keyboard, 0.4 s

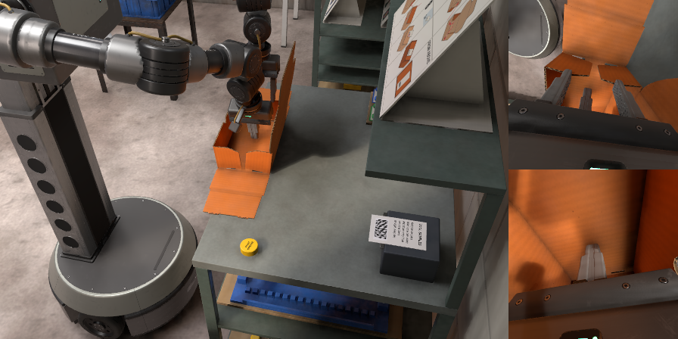R -37 889 1121, 7 97 25, -98 1 21, 0. L -21 819 1201, -1 100 -6, 98 0 -22, 67. Base. Camera 1725, -3 67 74, 100 4 0

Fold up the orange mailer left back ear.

L> a6 f3 s12 j1 z4
